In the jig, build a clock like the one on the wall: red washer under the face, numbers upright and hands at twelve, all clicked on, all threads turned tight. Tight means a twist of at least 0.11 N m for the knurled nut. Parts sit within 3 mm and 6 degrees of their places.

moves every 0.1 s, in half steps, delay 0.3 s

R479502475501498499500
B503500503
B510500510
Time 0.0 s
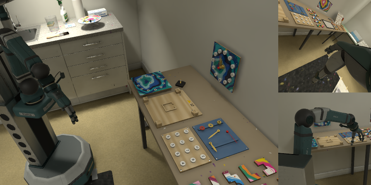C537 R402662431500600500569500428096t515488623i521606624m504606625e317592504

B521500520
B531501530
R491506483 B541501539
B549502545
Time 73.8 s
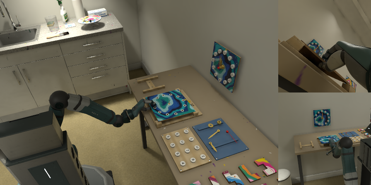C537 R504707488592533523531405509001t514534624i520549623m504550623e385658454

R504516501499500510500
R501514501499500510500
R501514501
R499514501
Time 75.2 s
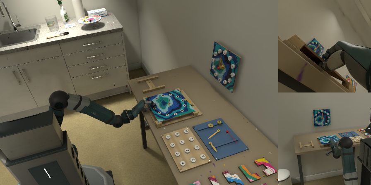C537 R504708488591533523532406509001t515535624i521550623m505551622e385659454

R507512496499500510500i498473483m500484491
hold
R507512496498502511500
R508512494
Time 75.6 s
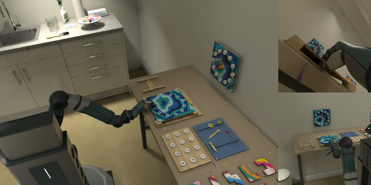C537 R504708488591534523533406509001t515534624i521550623m505551622e385658454

R508512497
R507512498497500509500t506544474i498475485m500486494
R506512503
R506512503
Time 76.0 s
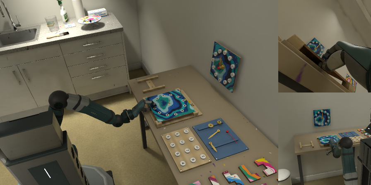C537 R504708488591536523534407509001t516534624i521550623m505552622e384658453

R504512504
R503512506500498508500
R504512507
R502512510
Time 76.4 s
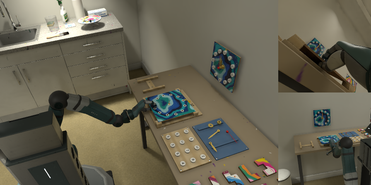C537 R504708488591536523534407510001t516535623i521550624m504552624e384658453

R503512511
R503512511499498510500t506543475i498474484m501484492
R503512508
R504512507
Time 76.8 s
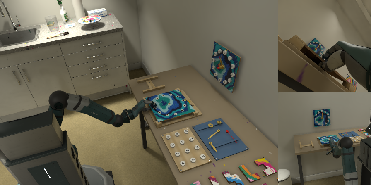C537 R504708488591535523534406509001t515535623i521550624m504552624e384658454

R504512504497500509500
R504512501
R503512500
R501512499t507542475m500483490
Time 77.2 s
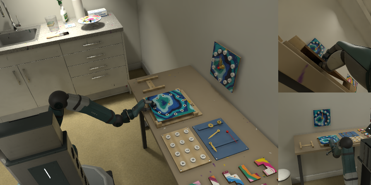C537 R504708489590536523535407509001t515535623i521551624m505553624e384658454

R500512497499500507500
R497512497
hold
hold
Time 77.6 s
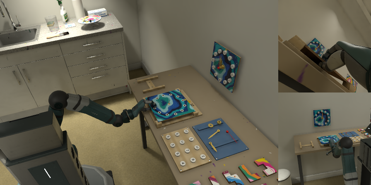C537 R504708488590536523535407509001t515535623i521551624m505553624e384658454

hold
R504508501t503523491i499486493m500491495
R507506504t499500500i500499500m500499500
R507504504t500498500i500502500m500502500
Rt500497500i500504500m500504500
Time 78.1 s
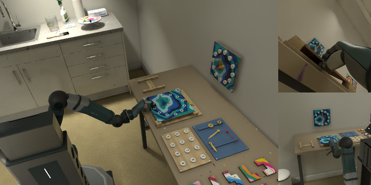C537 R504708488591536523534407509001t516535623i521551624m505553624e384658453

Rm500504500
R500504500
R483504495t500498500
R466504490
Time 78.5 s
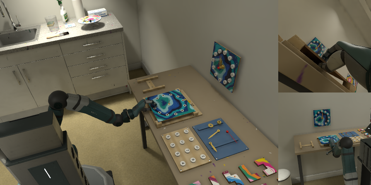C537 R504709488590538523537407510007t516532624i521554624m506555624e384658453

R458502486t500496500
R463496487500500503500
R473480491497500509500t500499500
R483466495496500513500t500502500i500502500m500503500
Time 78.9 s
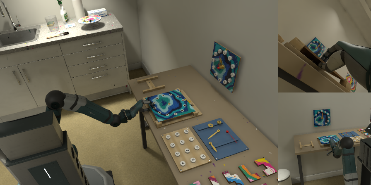C537 R500709487589539523538408510008t516533623i521556624m506557624e381657453

R490456496495500517500t500502501i500504501m499504501
R490452496495500520500i500505501
R487458493495500520500
R484464491495500520500
